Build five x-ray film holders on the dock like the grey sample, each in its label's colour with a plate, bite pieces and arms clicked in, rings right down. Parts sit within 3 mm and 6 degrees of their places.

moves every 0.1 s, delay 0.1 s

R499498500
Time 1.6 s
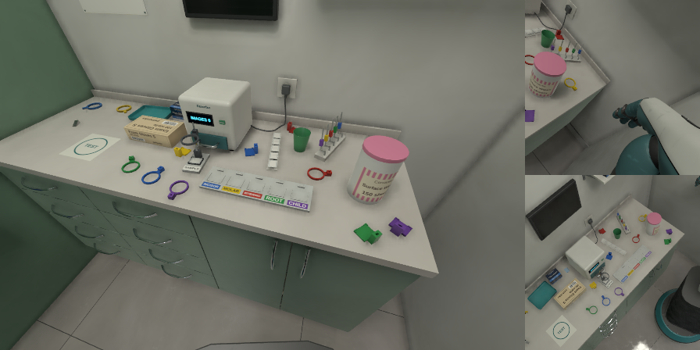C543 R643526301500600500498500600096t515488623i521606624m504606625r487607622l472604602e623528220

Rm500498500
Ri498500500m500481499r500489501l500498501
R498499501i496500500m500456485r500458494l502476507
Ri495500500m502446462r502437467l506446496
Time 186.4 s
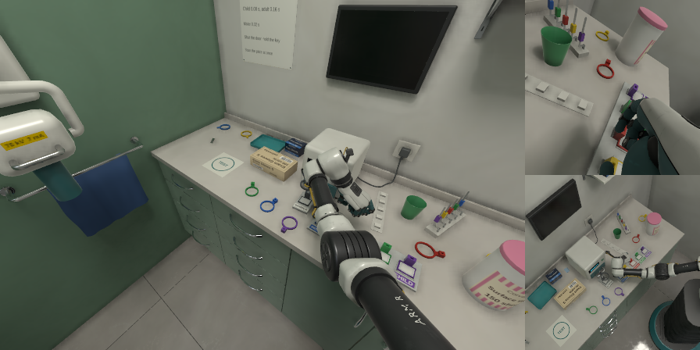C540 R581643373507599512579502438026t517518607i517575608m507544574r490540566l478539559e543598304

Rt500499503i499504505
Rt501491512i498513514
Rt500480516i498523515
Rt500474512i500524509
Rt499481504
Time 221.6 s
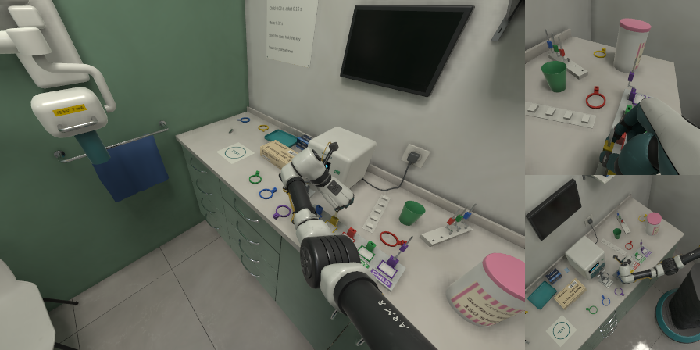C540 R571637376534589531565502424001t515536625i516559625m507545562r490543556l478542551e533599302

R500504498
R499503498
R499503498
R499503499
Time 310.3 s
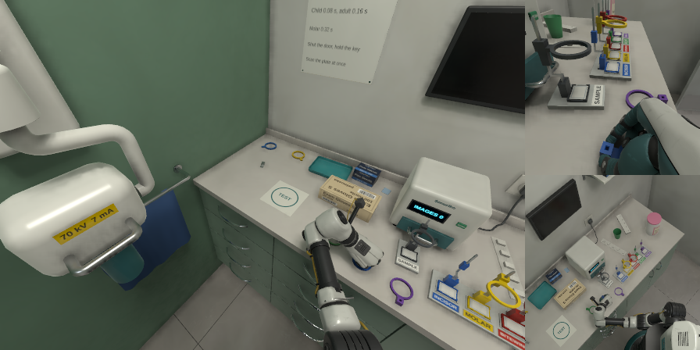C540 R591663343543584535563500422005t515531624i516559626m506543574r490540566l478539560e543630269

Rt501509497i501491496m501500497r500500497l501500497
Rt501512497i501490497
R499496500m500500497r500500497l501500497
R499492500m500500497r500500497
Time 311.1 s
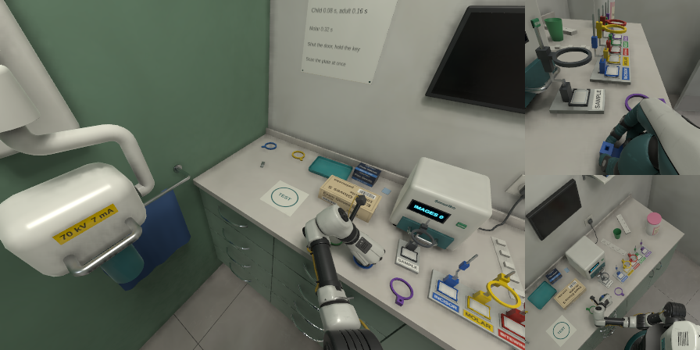C540 R591659343542584535563500422004t515532624i516558625m507544568r490540560l479539555e543630269

R499497499
Rm500500497l500501498
hold
R500497499m500501498r500501499l500501499
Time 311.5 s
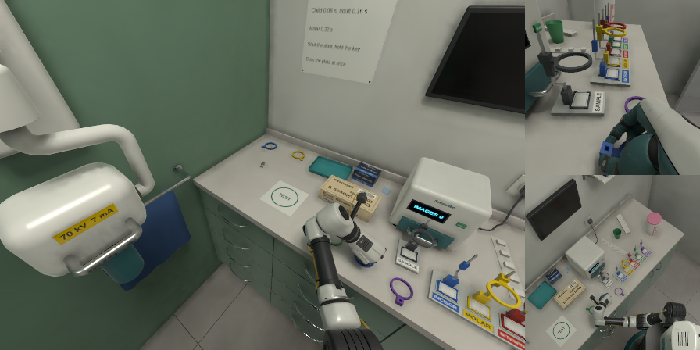C540 R591658343543584535563500422004t515532624i516558625m507544565r490541557l478540552e543630269

R503492494
R508486488501499500500
R515481478503497500500r499501499
R522478469504495499500
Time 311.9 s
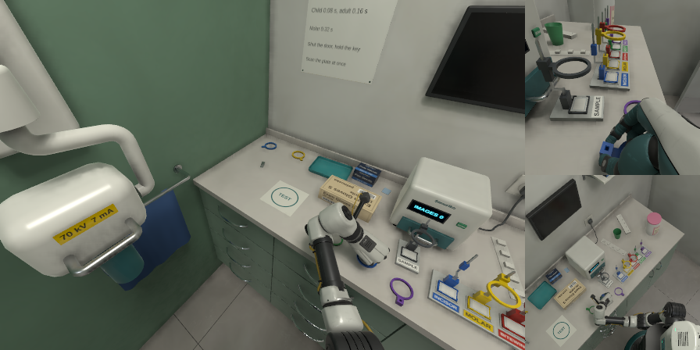C540 R594654340542583536564501423005t515532624i516558625m507545563r490541557l478541551e546632265

R529475462505493499500
R532473461505492500500
R534471464504491500500
R536470469503492498500
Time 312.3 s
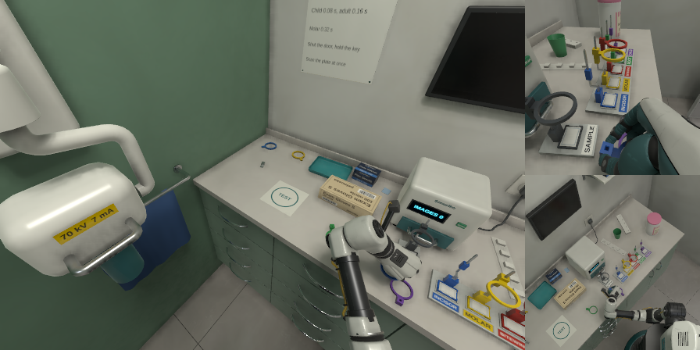C540 R606644326538580546572506431005t515532624i516558625m507545563r490542556l478541551e563635247

R537471475502493497500
R537472481502494496500
R535473490500496497500
R534474499497497499500
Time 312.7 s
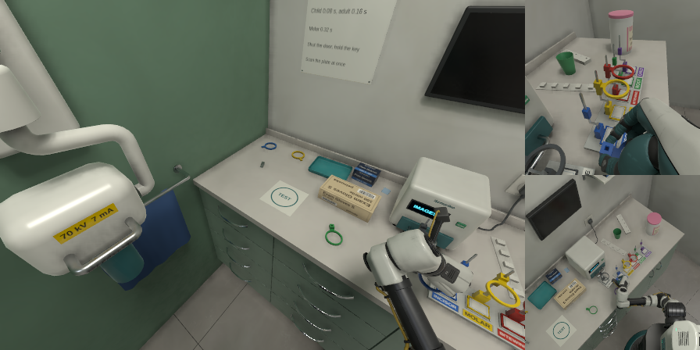C540 R620634317536577552578506438005t515532624i516558625m507545563r490542556l478541551e585627235

R534476506495498500500
R534479510494501501500t502511497i501491497r500501500
R532482511494504503500
R524491509496504503500
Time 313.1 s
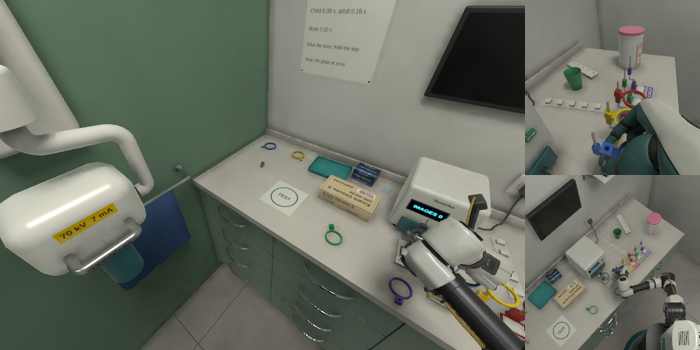C539 R634625318535580549580502440005t515532624i516558625m507545563r490542556l478541551e610606234

R515499506498503502500
R506501503
R501500501
R499499500500500500500
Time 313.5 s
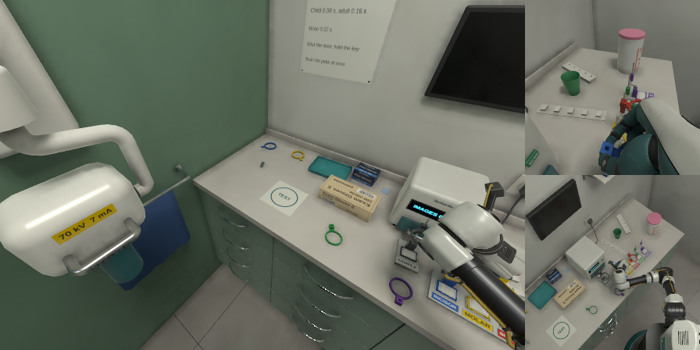C540 R642624320534583544577502436004t516532624i516558625m507545563r490543556l478541551e614600238

hold
hold
R498500502499499499500
R497502502499499498500
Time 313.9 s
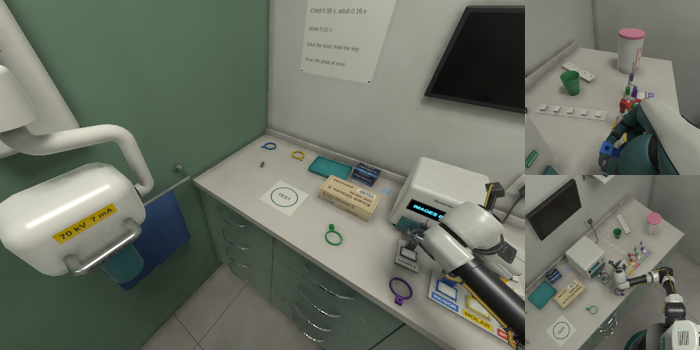C540 R642624320534583544577502436004t516532624i516558625m507545563r490543556l478541551e613601238

R497504502499499497500
R498504501
R498505501
R499504501
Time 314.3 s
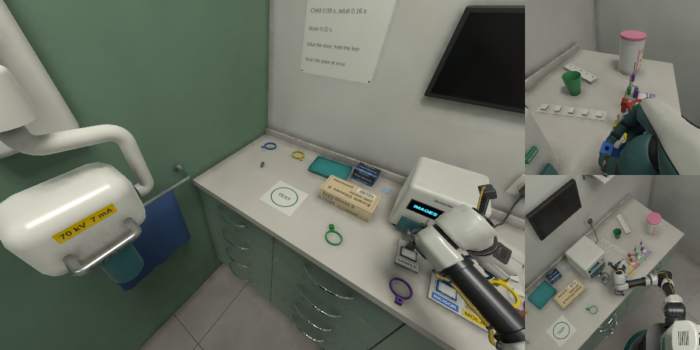C540 R642626321536583543578499437004t516532624i516558625m507545563r490543556l478541551e609606239

R499505500
R499504500
R498505500
R498505501
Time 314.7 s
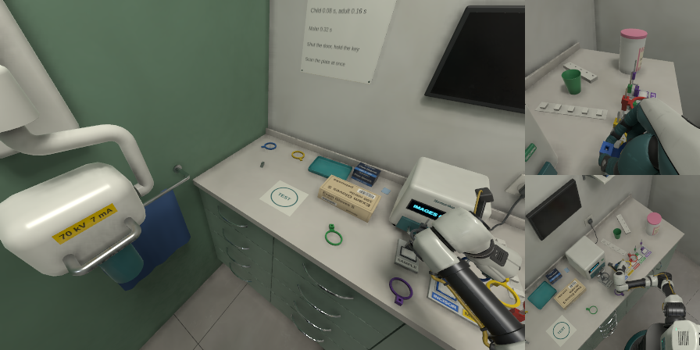C540 R642628321536583543578499437004t516532624i516558625m507545563r490543556l478541551e608608239

R499504501
R499504500
R499505500
R499505500
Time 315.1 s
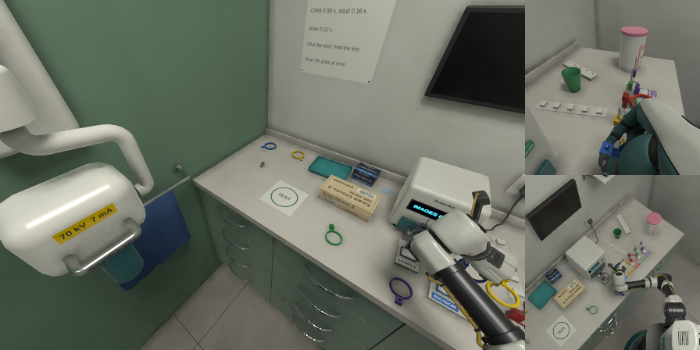C540 R642631321536583543578499437004t516532624i516558625m507545563r490543556l478541551e607610238

R498504500
R498504500
R499504500
R499505500
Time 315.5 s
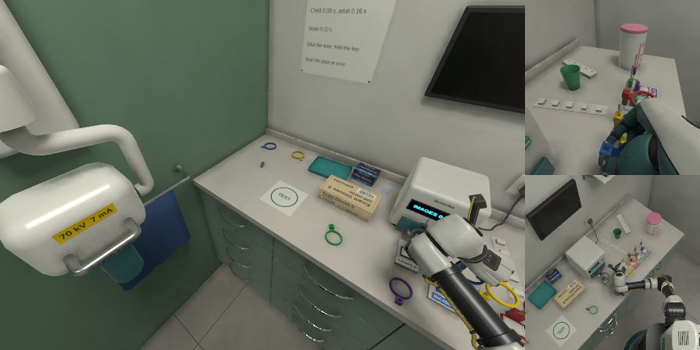C540 R642633321536583543578499437004t516532624i516558625m507545563r490543556l478541551e605611238

R499505500
R498504500
R499504500
R499504501
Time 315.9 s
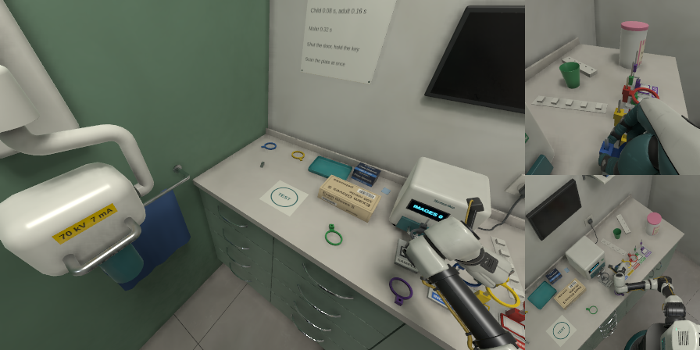C540 R642636321536583543578499437004t516532624i516558625m507545563r490543556l478541551e604613238

R499503501
hold
hold
Rt500507498i501494498
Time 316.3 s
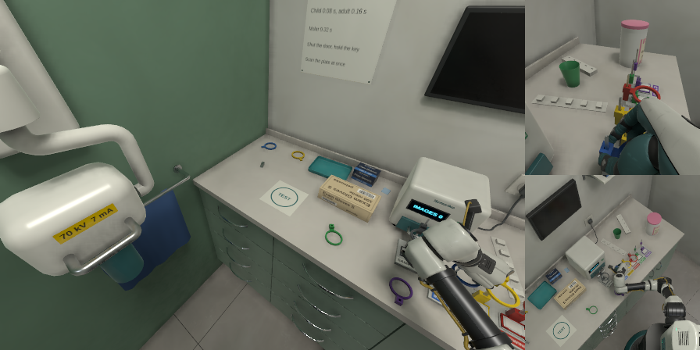C540 R642637321536582544578499437004t516532624i516558625m507545563r490543556l478541551e603614238

Rt500502499i500498499
Rt500499500i500501500
Rt500497500i500503500
Rt500495500i500506500m500500501
Rt499492500i499509500m500499505r500498504l500499504
Rt499496500i499507500m500499504r500499504l500499503
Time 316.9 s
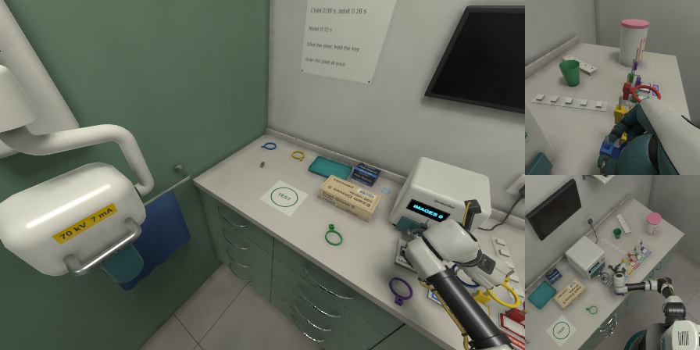C540 R642637321536583543578499437009t516529624i516562625m507545563r490543556l478541551e603614238

R498498500m500499507r500499507l501497504
R498496500r500499505l501499504
R499489500m500500505r500499505l501500504
R496482498499499499500r500500502
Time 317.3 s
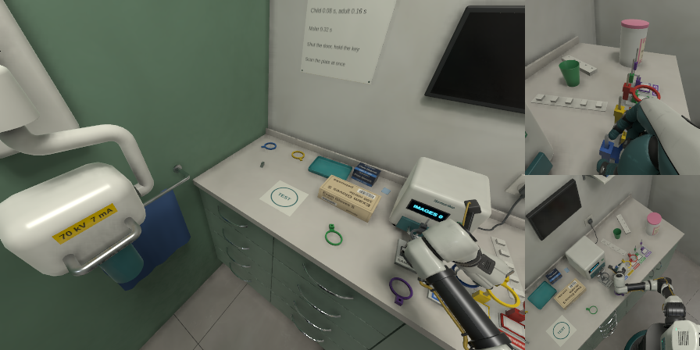C540 R642637321536583543578499437016t515525624i515569625m507543571r490540564l479539557e603613238

R485480492497496496500m499500502r500500501l500500502
R471483487496493493500r500500501
R457491491495491495500
R449498500495489498500
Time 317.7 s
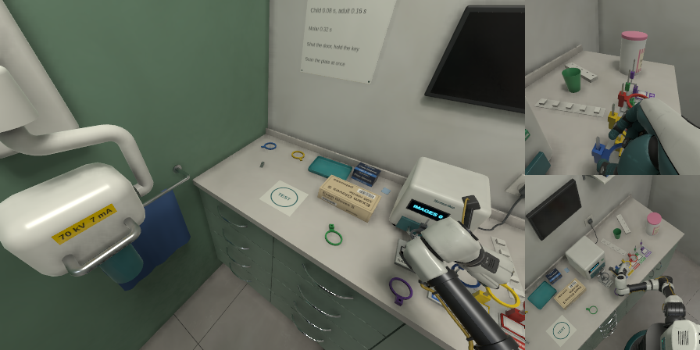C540 R634630317538582543582492443016t515525624i515569625m506543574r490540566l478539560e599618236

R448503512495489502500
R450505521495490504500
R453506528495491505500
R455508532495491506500
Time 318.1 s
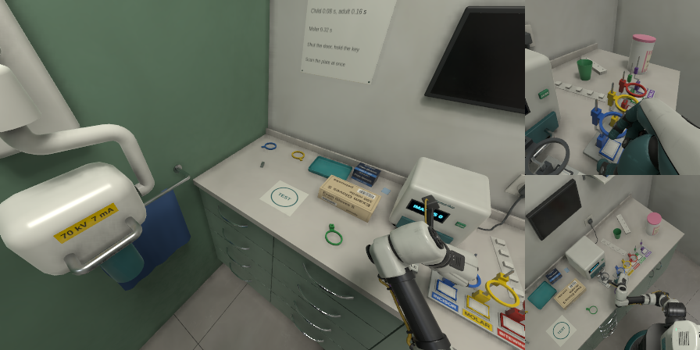C539 R616631321530586542589491454016t515525624i515569625m506543574r490540566l478539560e580630242

R458510533494492506500
R460512533494492505500
R460515533494492505500
R461517533493493504500
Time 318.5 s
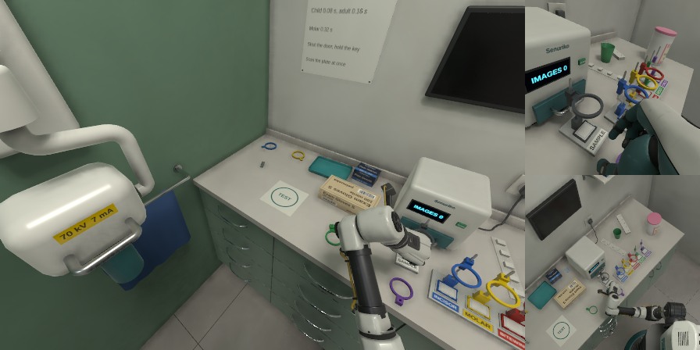C540 R596637336517592536594495467016t515525624i515569625m506543574r490540566l478539560e552634259

R462519534493493503500
R463519534494492503500
R463519535494491503500
R464517534495491503500
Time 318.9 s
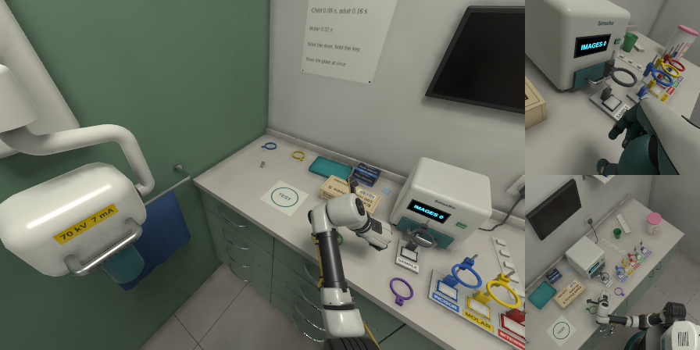C540 R582644348510595529597497477016t515525624i515569625m506543574r490540566l478539560e541631267

R468514530497492503500
R474511525499493502500
R482510517500494501500
R488509509500496501500
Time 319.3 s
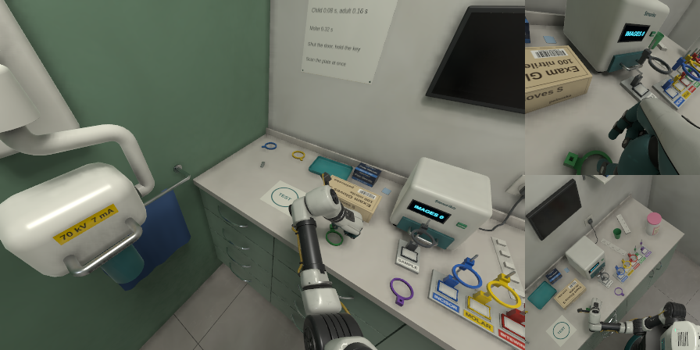C540 R569651361504597524599499488016t515525624i515569625m506543574r490540566l478539560e533626275

R495504503
hold
hold
R499499501
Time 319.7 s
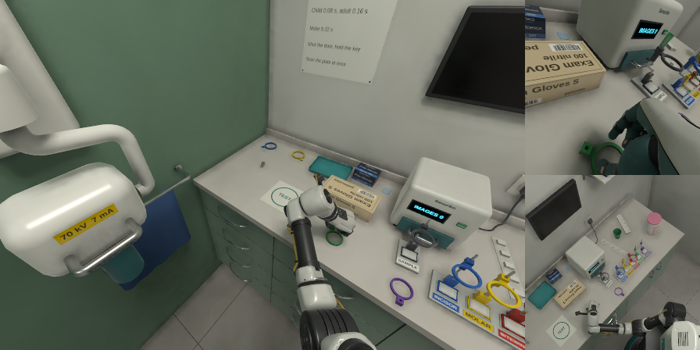C540 R566654364502597524600500492016t515525624i515569625m506543574r490540566l478539560e532625276

R500503509500499500500
R501507517
R502513515500498500500
R501516509
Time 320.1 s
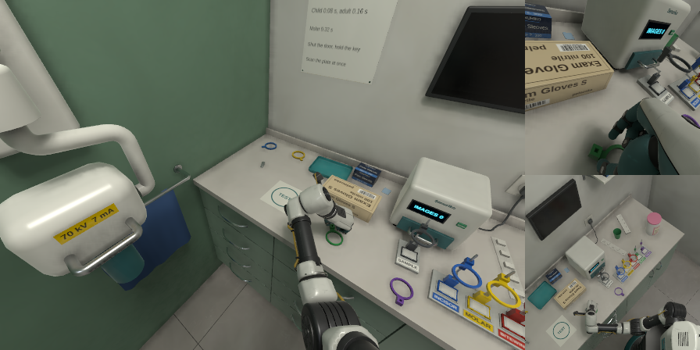C540 R567656369502597524600500493016t515525624i515569625m506543574r490540566l478539560e533623279

R499515503501499501500
R498510500
hold
R499500499
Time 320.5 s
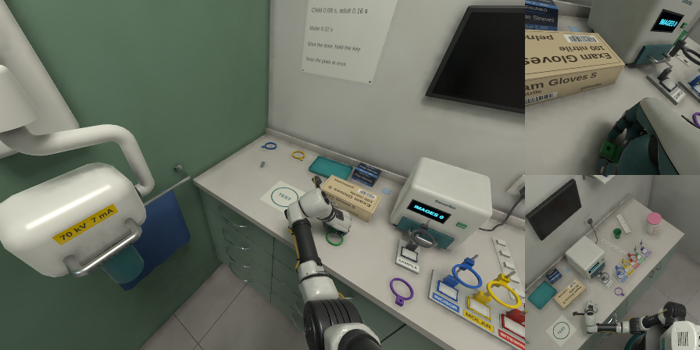C540 R567663370501597524600501494016t515525624i515569625m506543574r490540566l478539560e534623280

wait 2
Rt500504500i500496500
hold
Ri500496500
Rt500503500i500496500
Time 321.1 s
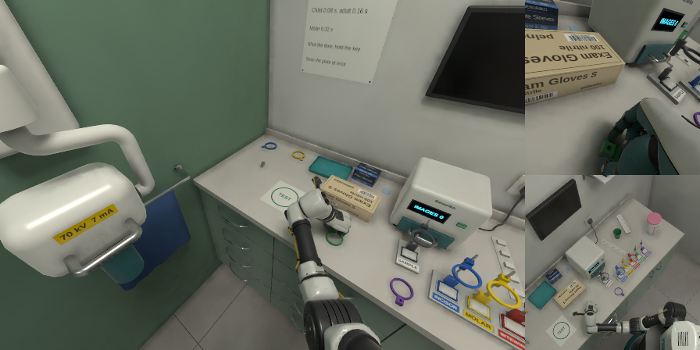C540 R567663370501597524600501494012t515528624i515567625m506543574r490540566l478539560e534623280

Ri500496500
Rt499503500i500496500
Rt499503500i500495500
Rt500503500i501495500
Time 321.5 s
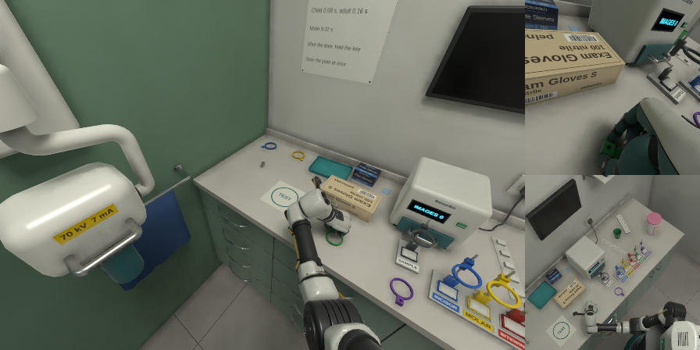C540 R567663370501597524600501494007t515531624i515563625m506543574r490540566l478539560e534623280

Rt500503500i500497500
Ri500497499r500500499
R499499499t501507498i501493497m500500498r500500497l501500498
Rt501511497i502489496m501500497
R499496499r500500497l501500497
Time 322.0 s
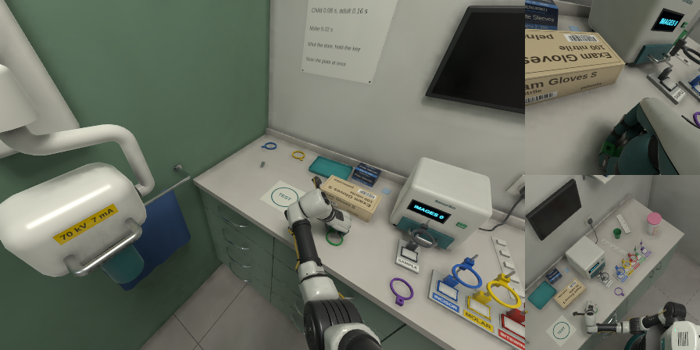C540 R567663370501597524600501494004t515532624i516559625m506543573r490540564l479539559e534623280

R499491499t501511497i501489497m500500497r500500497
R499487499m500500497r500500497l501500497
R499484499m500500497r500500497
R499487499
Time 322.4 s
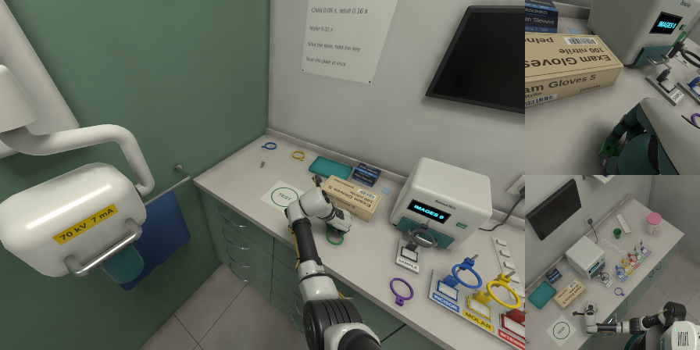C540 R567660370501597524600501494003t515533624i516559625m506543569r490540561l479539556e534622280

R499492499m500500497r500501497l500500498
hold
hold
Rm500500497r500501498l500501499
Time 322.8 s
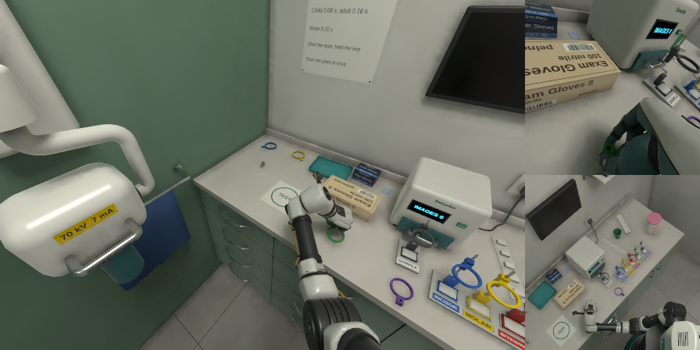C540 R567657370501597524600501494003t515533624i516559626m507544566r490541558l479539553e534622281

R500497499
R502490499500500499500
R506481499m500501499r499501499l500501499
R514471498499500499500
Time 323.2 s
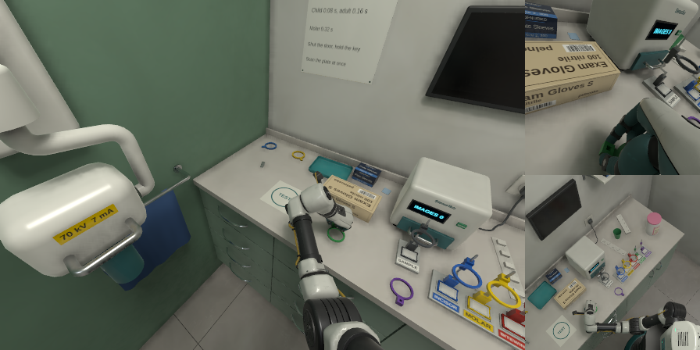C540 R567656370501597524600500494003t515533624i516559626m507544563r490542557l479540552e534622281

R523465496498500498500
R531460494498501498500
R534460493498501498500
R537459491498500498500
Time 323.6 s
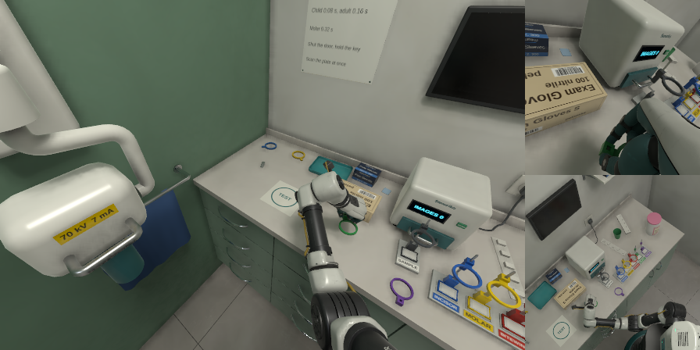C540 R578641369504597522600498493004t515533624i516559626m507545563r490542556l478541551e542620285

R538462489498500498500
R539464488498501498500
R540465487498501498500
R541467486498501498500
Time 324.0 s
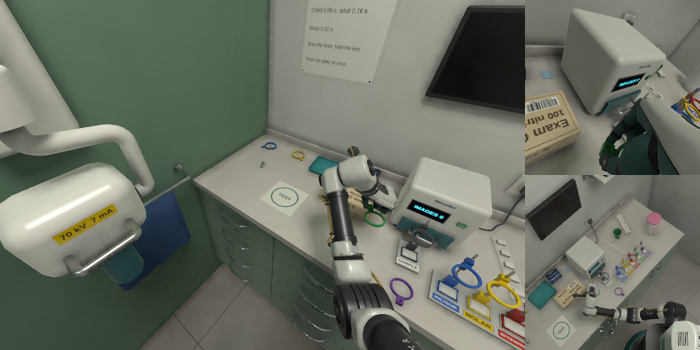C540 R595626364506598519600495493004t515533624i516559626m507545563r490542556l478541551e555617287

R540472487499501498500
R534479488499502498500
R526485491
R514491495500501499500
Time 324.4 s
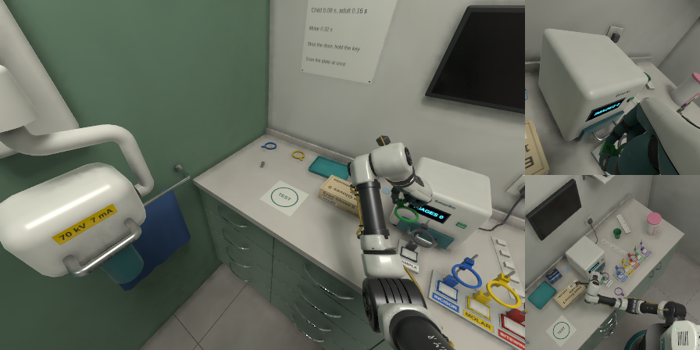C540 R610617360509598517599493491004t515533624i516559626m507545563r490542556l478541551e567614287

hold
hold
R498498499
hold
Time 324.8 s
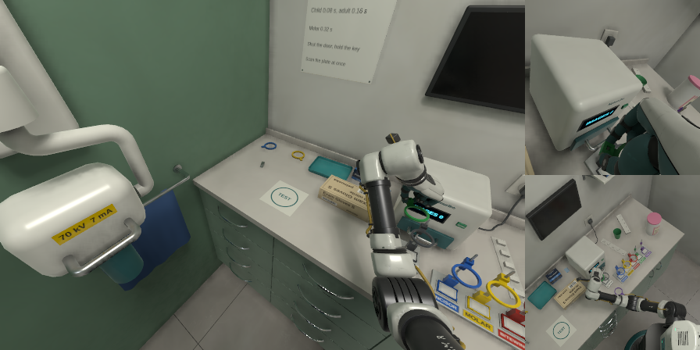C540 R613615359509598518599492491004t515533624i516559626m507545563r490542556l478541551e568614287

B500501496
B502504484
B504508467
B506511452
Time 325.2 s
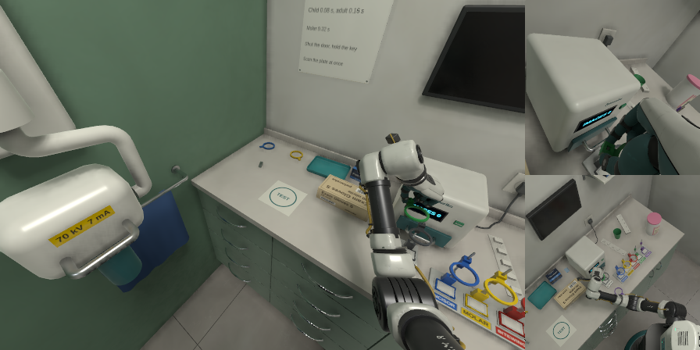C540 R613615359509598518599492490004t515533624i516559626m507545563r490542556l478541551e568614287

B507513441
B508515435
B508515434
B508514438
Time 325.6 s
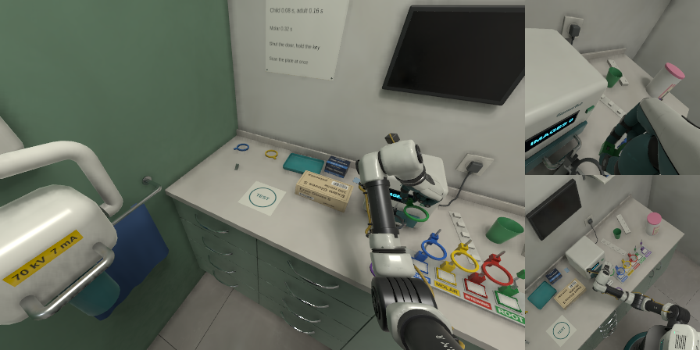C540 R613615359509598518599492491004t515533624i516559626m507545563r490542556l478541551e568614287

B506512448
B504509462
B503505479
hold
